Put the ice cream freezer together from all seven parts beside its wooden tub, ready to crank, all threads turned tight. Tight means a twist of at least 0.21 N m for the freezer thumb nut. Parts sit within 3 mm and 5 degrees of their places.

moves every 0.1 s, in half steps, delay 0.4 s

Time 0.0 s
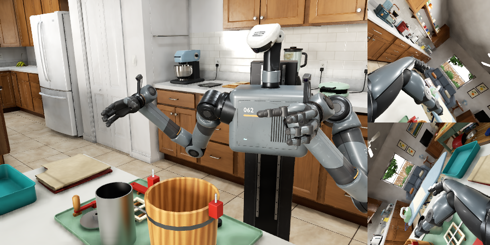C516 R438564522516505401405528486096t517487622i529606624m506607625r482607621e509624591 L549547416404502472472502596096t517513622i529394624m506393625r482393621e638622462

hold
R500496500 L500496500
R500486500e500486500 L500486500e500486500
R500472500e502472499 L500474500e501472502
R500462500e500462500 L501462502e501462502
R501452502e495456503 L503452501e497456495
R500450500e493454505 L500448500e494454492
R500456500e498458501 L500456500e498458497
R500460500e500460500 L500460500e500460500
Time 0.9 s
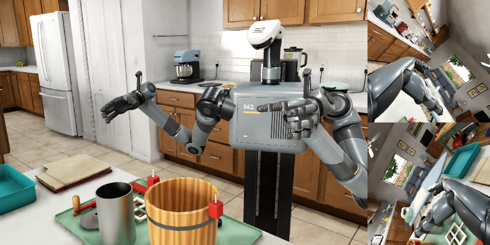C516 R438560522516505401405528486096t517487622i529606624m506607625r482607621e508621591 L549542416404502472472502596096t517513622i529394624m506393625r482393621e638619462

R500460500e502460499 L500460500e500460500
R500460500e502460499 L500460500e500460500
R500462500e502462499 L500462500e501462502
R500462500e502462499 L500462500e501462502
R500460500e502462499 L500460500e500462500
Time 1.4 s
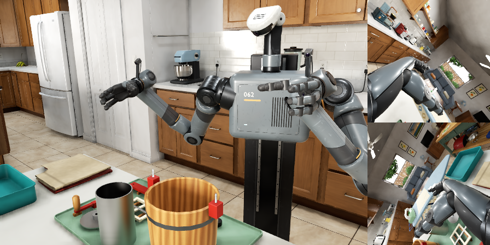C516 R438547522516505401405528486096t517487622i529606624m506607625r482607621e507609592 L550530416404502472472502596096t517513622i529394624m506393625r482393621e637607461

R502458499e500460500 L500458500e500460500
R502458499e500458500 L500458500e500458500
R500462500e503460498 L500462500e502460503
R500472500e511466495 L500472500e507466510
R501484502e509478496 L501484502e506478508
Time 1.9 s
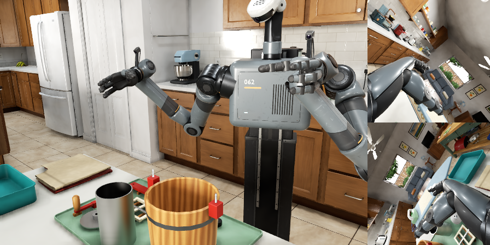C516 R438537522516505401405528486096t517487622i529606624m506607625r482607621e507598592 L549520416404502472472502596096t517513622i529394624m506393625r482393621e637596461

L503494501
R500498500
hold
hold
hold
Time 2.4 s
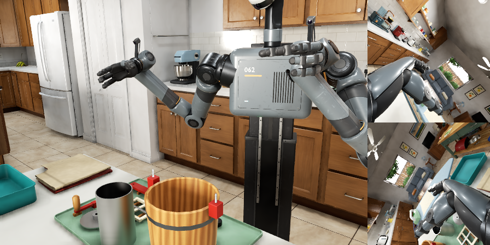C516 R438528522516505401405528486096t517487622i529606624m506607625r482607621e509588591 L549511416404502472472502596096t517513622i529394624m506393625r482393621e638586462

B500500497
B498500486
B497500468
R499500506 L497498502 B495500451
B494500440
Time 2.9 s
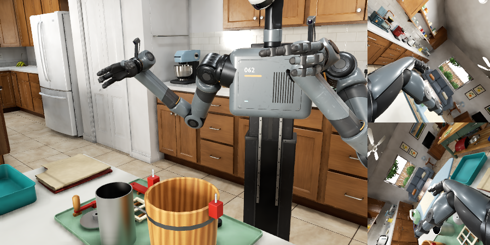C516 R438528522516505401405528486096t517487622i529606624m506607625r482607621e509588591 L550511416404502472472502596096t517513622i529394624m506393625r482393621e638586462

L496498505 B493500435
B493500434
B494500437
R502498499 B495500445
B495500458
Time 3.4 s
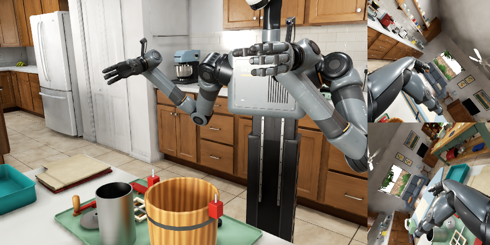C516 R437528547500505400404528501096t517487622i529606624m506607625r482607621e516588602 L530511425401502487487502599096t517513622i529394623m506393625r482393621e627586457

B497500474
R501500497 L503500498
R500498493
hold
hold
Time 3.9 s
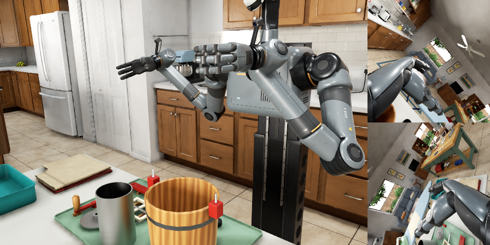C516 R442528580480505402406528521096t517487622i529606623m506607625r482607621e532588618 L508511441400502507507502600096t517513622i529394623m506393625r482393621e608586452

hold
hold
hold
hold
hold
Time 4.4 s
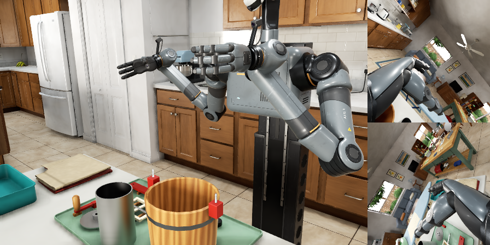C516 R442528579479505402406528521096t517487622i529606623m506607625r482607621e533588619 L508511441400502508508502600096t517513622i529394623m506393625r482393621e606586452

L498502501499502498500
L493504507494504495500
L486510515488506489500
L479518519480512485500
L474524523474516479500
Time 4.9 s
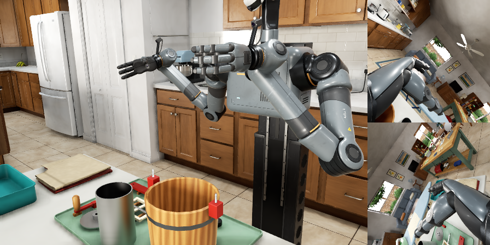C516 R442528579479505402406528521096t517487622i529606624m506607625r482607621e533588619 L508511441400502508508502600096t517513622i529394623m506393625r482393621e606586452

L472530526467518474500e511478478
L470540530464522469500e513476477
L468550531460526467500e518470470
L472558529455528466500e523464467
L476568526450532462500e527458465
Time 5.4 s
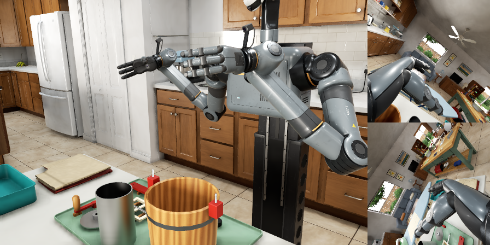C516 R442528580479505402406528521096t517487622i529606624m506607625r482607621e533588619 L503516446403519516519518596096t517513622i529394623m506393625r482393621e609583448

L483574521447534461500e528450464
L492580513447536461500e532446466
L501584502447538461500e536442468
L510586490448540463500
L520584476449540465500
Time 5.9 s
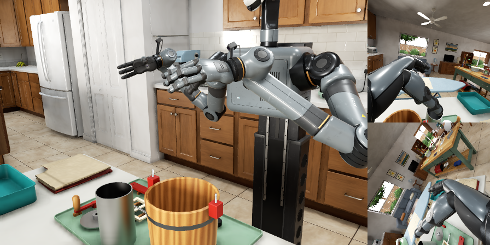C516 R442528580479505402406528521096t517487622i529606624m506607625r482607621e533588619 L495534454422558523553542573096t517513622i529394623m506393625r482393621e614574440

L530582465450540466500
L537574455455540470500
L543566446458538473500
L549556437460536477500e544424494
L556546430465534480500e543420499
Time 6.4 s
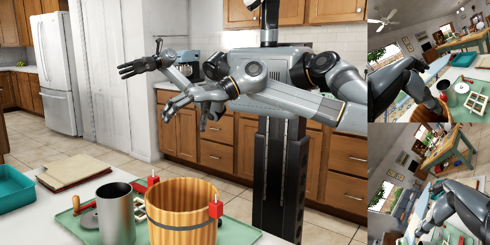C516 R442528580479505402406528521096t517487622i529606624m506607625r482607621e533588619 L498556452452587510585543530096t517513622i529394623m506393625r482393621e624557432

L560534425467530484500e543430507
L561524422469526487500e544434511
L561514419471522493500e541438518
L563506418473520496500e542442522
L564498420474516498500e539446524
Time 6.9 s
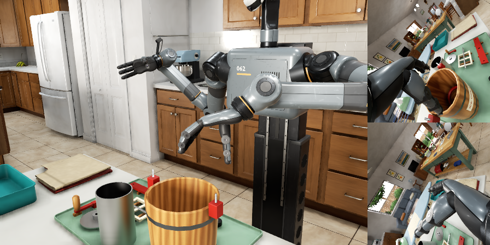C516 R442528580479505402406528521096t517487622i529606623m506607625r482607621e533588619 L514575433476596484596521480096t517513622i529394623m506393625r482393621e636538430

L562490424474512501500e538456527
L561484429475510503500e538458530
L559482433476506504500e533462531
L555478438476504504500e530466530
L551478443479502505500e528470530
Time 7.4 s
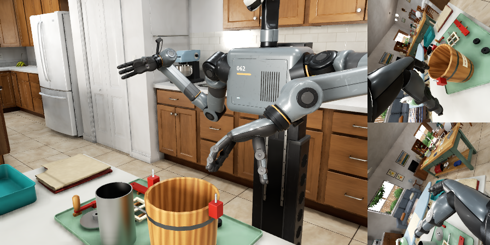C516 R442528580479505402406528521096t517487622i529606623m506607625r482607621e533588619 L531577410475590463591509459096t517513622i529394623m506393625r482393621e648521435

L547478451481500504500
L541480457482500502500
L536482463485498503500
L530486472488498503500
L520490484492500503500
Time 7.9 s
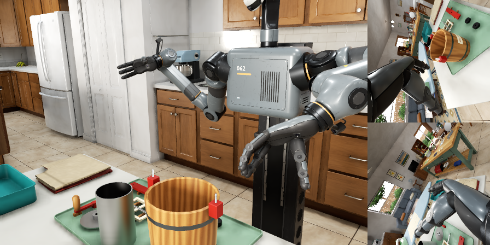C516 R442528580479505402406528521096t517487622i529606624m506607625r482607621e533588619 L547571393469579446589503454096t517513622i529394623m506393625r482393621e657511443

L512492489496500501500
hold
hold
hold
hold
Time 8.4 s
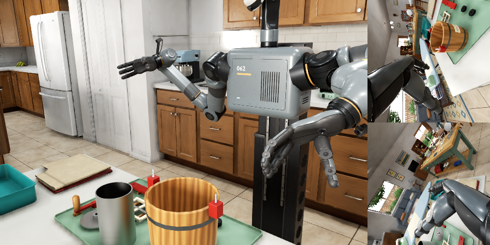C516 R442528580479505402406528521096t517487622i529606623m506607625r482607621e533588619 L555566385467571438589501454096t517513622i529394623m506393625r482393621e661508449

R502496499498498501500
R504492495498496504500
R503486491497494507500e497498502
R505478487494492509500e496496505
R509472484491488511500e494498502
R510466483489486515500e490500500
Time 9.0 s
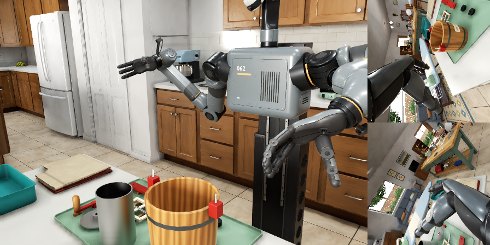C516 R442527579480504402406528520096t517487622i529606623m506607625r482607621e533588619 L555566384468571437589500454096t517513622i529394623m506393625r482393621e661507449

R512460482485484517500e488500501
R513454484482482520500e487500502
R515448487480482521500e486498500
R516444491477482523500e486498500
R514442495474482523500e484498501
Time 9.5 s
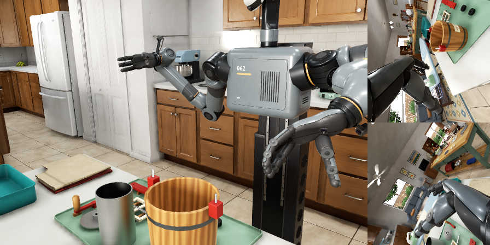C516 R445521576489496401402519510096t517487622i529606623m506607625r482607621e531588619 L555566384468571437589500454096t517513622i529394623m506393625r482393621e661507449

R513440501470484520500e481498501
R510436510465484519500e480500499
R502436518462486519500e478498500
R494440523459486514500e478496500
R486444526455484504500e477496499
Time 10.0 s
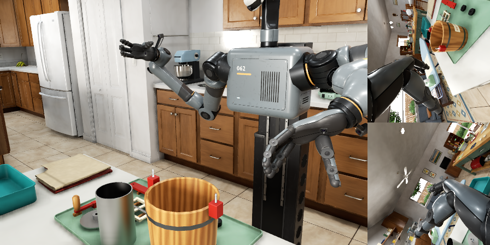C516 R450503573511473404401497489096t517487622i529606623m506607625r482607621e526587620 L555566384468571437589500454096t517513622i529394623m506393625r482393621e661507449

R478452525450476488500e477498499
R470462513446458471500e476496500
R461472493442434450500e474496498
R454486471444412432500e476496497
R453504452447398422500e481496496
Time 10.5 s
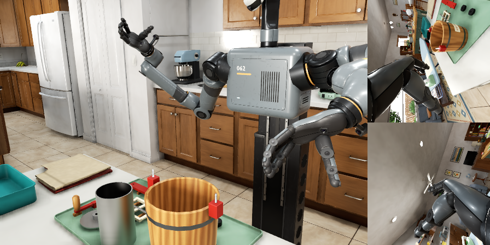C516 R450486579529441424404480479096t517487622i529606623m506607625r482607621e520586620 L555566384468571437589500454096t517513622i529394623m506393625r482393621e661507449

R453518438452396419500
R455528424458394417500
R458542410461390415500
R461556391462388409500
R470568368467390406500
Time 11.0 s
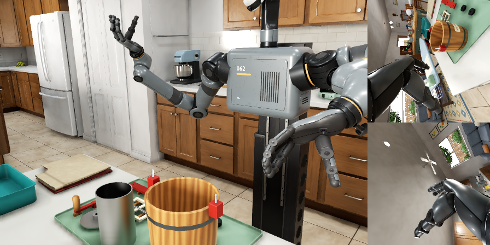C516 R439480577519404480433502425096t517487622i529606623m506607625r482607621e513584620 L555566384468571437589500454096t517513622i529394623m506393625r482393621e661507449

R484582342478392404500
R498594310490398405500e447486486
R514602287509412414500e427484468
R527604288526430429500e416474463
R539610306535444437500e415462464
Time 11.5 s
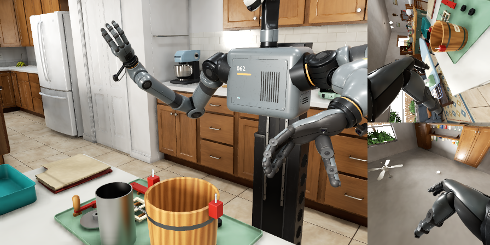C516 R425493549443418496532483407096t517487622i529606623m506607625r482607621e508584618 L555566385468571437589500454096t517513622i529394623m506393625r482393621e661507449

R548618329543454442500e417454464
R553624357549464447500e421446467
R544628387551476451500e428440469
R534630416552486455500e434434470
R524620440552492459500e435424472
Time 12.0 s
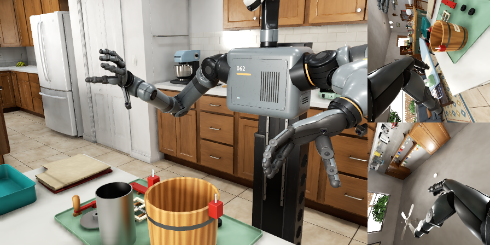C516 R431527487428487432563447443096t517487622i529606623m506607625r482607621e489579609 L555566384468571437589500454096t517513622i529394623m506393625r482393621e661507449

R514594464548498464500e439412474
R507562485546500471500e446398481
R501540504542502473500e457392486
R493526522539504476500e469394494
R486518536536508478500e481402496
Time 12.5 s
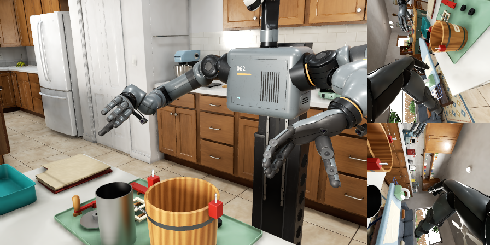C516 R443561462447545429552451430096t517487622i529606623m506607625r482607621e471565599 L555566384468571437589500454096t517513622i529394623m506393625r482393621e661507449

R481514547533514477500e492410506
R477508555530516477500e500418510 Le501500502
R476502560527518476500e506428513
R475498563524520479500e512432518
R478494564520522479500e516442520
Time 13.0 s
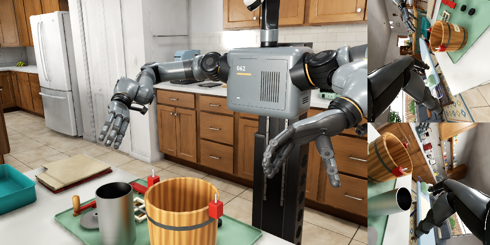C516 R442575466461582459536473411096t517487622i529606623m506607625r482607621e461538596 L555566384468571437589500454096t517513622i529394623m506393625r482393621e661507449

R482490563517522479500e519450521
R489488558515520480500e519460521
R491488554512518479500e519466521
R493488551511518480500e519472521
R497486546508516483500e520474518
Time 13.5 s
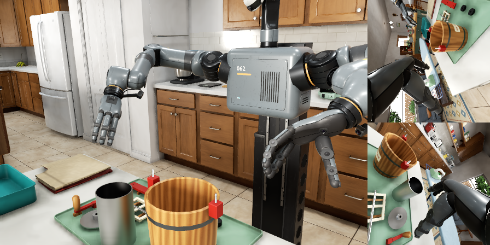C516 R435576485475596486514489402096t517487622i529606623m506607625r482607621e463519600 L555566384468571437589500454096t517513622i529394623m506393625r482393621e661507449

R500488539504514485500
R500488532504512488500
R503492525502510489500
R502494518502508492500
R502496513503504493500
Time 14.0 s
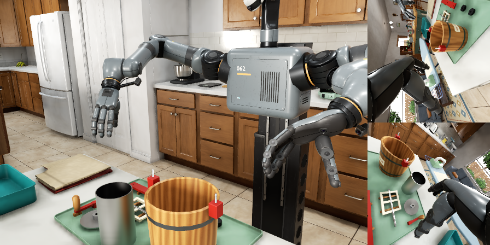C516 R434573499491600498496497400096t517487622i529606623m506607625r482607621e469509606 L555566384468571437589500454096t517513622i529394623m506393625r482393621e661507449

R500496507502502496500
hold
R500500500
hold
hold
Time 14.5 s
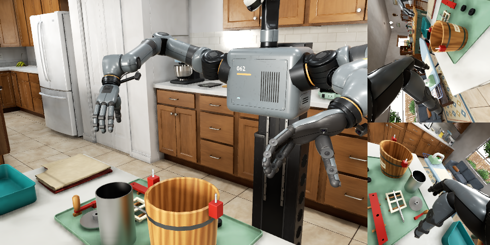C516 R435571505499600500489500401096t517487622i529606623m506607625r482607621e472506609 L555566384468571437589500454096t517513622i529394623m506393625r482393621e661507449

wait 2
Rr500499500
Rr502480501
Rr504449488
Rr505438458
Rr503459448
hold
Rr500498487
Rr500500495
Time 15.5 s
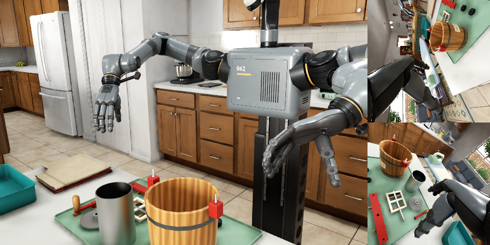C516 R435571505500600500488500401096t517487622i529606623m506607625r484582621e472506609 L555566384468571437589500454096t517513622i529394623m506393625r482393621e661507449

R499500496500502500500t500503501i500498501m500497500
R502508474502506499500t500508502i499492501m500492500
R503516447505512497500t500512502i499489501m500488500r500500499
R503524420509518496500t500510501i499488500m500488500
R505528397511522495500t500511500i499489500m500488500e445542412 L501502497
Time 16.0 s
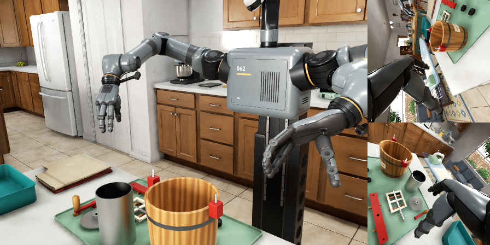C516 R435571505500600500488500401096t517487622i529606623m506607625r487540569e472506609 L555566384468571437589500454096t517513622i529394623m506393625r482393621e661507449

R505530387511526495500t500509500i499488500m500488500
R506530385512526497500t500510500i499488500m500488500
R508532388512526497500t500511500i499489500m500488500
R507530391511526498500t500509500i499488500m500488500
R506532389511526498500t500509500i500495500m500490500
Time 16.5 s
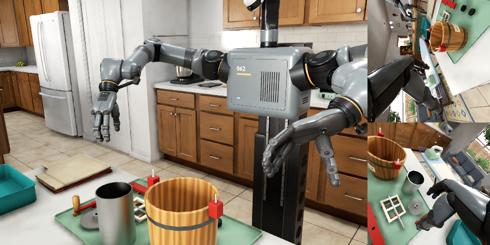C516 R436575492503600506478506403077t517500624i528592625m506593625r487540567e462514595 L555566385468571437589500454096t517513622i529394623m506393625r482393621e661507449

R505532390512526497500t500509500i499495500m500495500
R505530395511524495500t500500499e524516369
R505528402509522496500t500509498i499491499m500494498r500500498e538514375 L500500500
R505520426506518498500t500504500i500498500m500499500r500500499
R504514453504512499500t500508499i500497499m500497499
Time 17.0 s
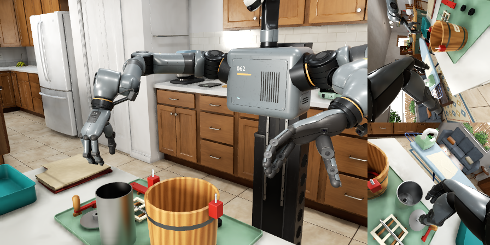C516 R438584458512598517453520414041t517516624i526573625m506573625r487540567e455526561 L555566384468571437589500454096t517513622i529394623m506393625r482393621e661507449

R500506478t500499501i500503500m500502501r500500501
Rt500499500
hold
hold
R496522501
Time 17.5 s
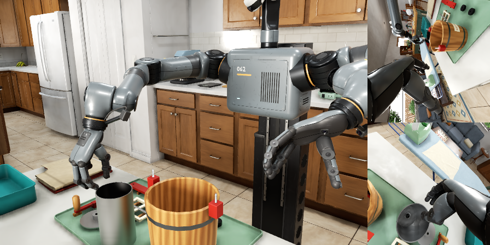C516 R440591435519596522439530426027t517525623i525568624m506568624r487540566e464530532 L555566384468571437589500454096t517513622i529394623m506393625r482393621e661508449

R494544502
R497550502
R497546499t500502500i500498500m500497500 L500500500
R499538498t500503500i500499500m500498500
R501532502t501511498i500496499m500495498r500500498
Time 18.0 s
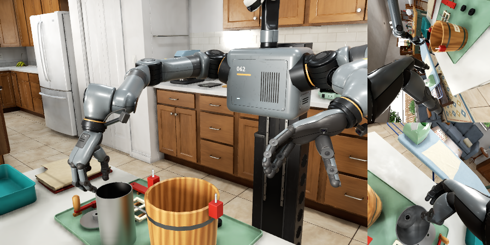C516 R439591435519596522439529426030t517524623i526570624m506570625r487540567e465531531 L555566384468571437589500454096t517513622i529394623m506393625r482393621e661508449

R501518502t499500500i500500501m500499500r500499500
Rt500506499i500497500m500496499r500500499
Rt499497501i500500501m500501501r500500501
R498500501t500502500i500498499m500499500
Rt501510497i500494498m500495498r500500498
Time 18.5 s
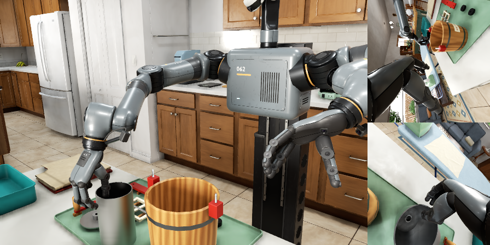C516 R439605435519596522439529426023t517528623i525568624m506567624r487540566e466537530 L555566384468571437589500454096t517513622i529394623m506393625r482393621e661508449

Rt500502501i500495500m500496501r500500501 L498500501
Rt500500501i500498501m500497501r500500501
Rt499498502i500498501m500497501
Rt500503500i500496500m500495500
Rt500504500i500495500m500495500
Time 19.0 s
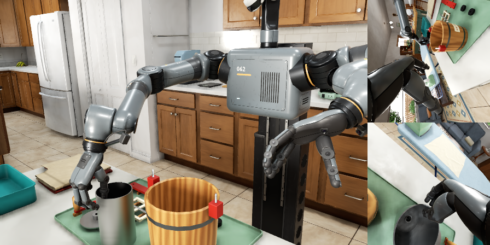C516 R438605435519596522439529426012t517535622i525563623m506562623r487540565e466537530 L555566384468571437589500454096t517513622i529394623m506393625r482393621e661508449

Rt500504500i500495500m500495500
Rt500504500i500495500m500495500
Rt500504500i499495500m500495500
Rt500501499m500499499
Rt501512495i500495497m500494496r500500498
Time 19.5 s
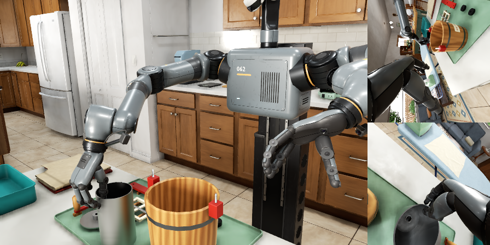C516 R439605435519596522439529426005t517536623i524558625m506556625r487540567e466537530 L555566384468571437589500454096t517513622i529394623m506393625r482393621e661508449

Rt503522491i499491495m500490494r500500497
Rt504527488i499488494m500487493
Rt504525488i499489495r500500497
Rr500500497
Rr500500497
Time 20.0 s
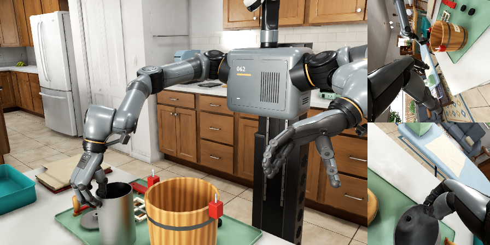C516 R438605435519596522439529426000t517539623i524553624m506553624r487540566e466537530 L555566384468571437589500454096t517513622i529394623m506393625r482393621e661508449

Rt503524489r500500497
hold
Rr500501497
R501498502
R501484502
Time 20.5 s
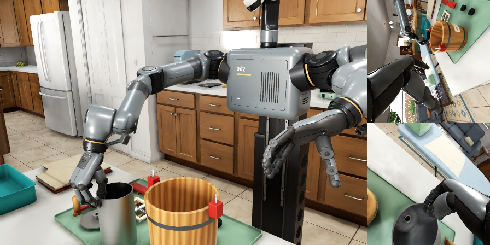C516 R438605435519596522439529426000t517540622i524553624m506553624r487540561e466538530 L555566384468571437589500454096t517513622i529394623m506393625r482393621e661508449

R500460500r500501499
R500432500e493466505
R501408502e492454503
R501394502502502499500e497450502
R500384500e502448499
